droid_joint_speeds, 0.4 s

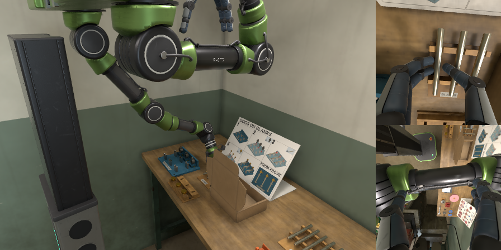R joints 0 78 130 0 112 0, 261 -220 1630, 0 0 -100, 100 0 0, 126, tips 0 -75 146, 12 74 147, -12 74 147. L joints -5 30 37 44 -69 67, 622 97 881, 13 -2 -99, -15 -99 0, 16, tips 0 17 144, 12 -17 145, -12 -16 145. Torso joints 835. Base. Camera -189 -737 1642, 55 74 -39, 80 -60 0

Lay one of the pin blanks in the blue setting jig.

[0.00, 0.00, 0.00, 0.00, 0.00, 0.00, 0.00, 0.000, 0.000, 0.000, 0.000, 0.000, 0.000, 0.000, 0.000, 0.000, 0.00, 0.01, -0.02, 0.00, 0.01, -0.01, 0.82, 0.000, 0.000, 0.000, 0.000, 0.000, 0.000, 0.000, -0.002, 0.001, 0.000, 0.000, 0.000, 0.000]
